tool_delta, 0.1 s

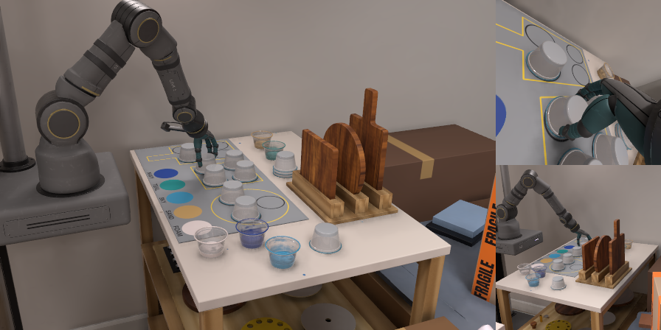R -123 580 1436, 5 100 -2, 46 0 89, 53, tips 13 7 105, 20 72 106, 5 72 105. Base. Camera 616, 0 38 92, 100 0 0

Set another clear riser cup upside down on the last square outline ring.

R500499499500500500498t500499500i500500501m500499500 B500500500
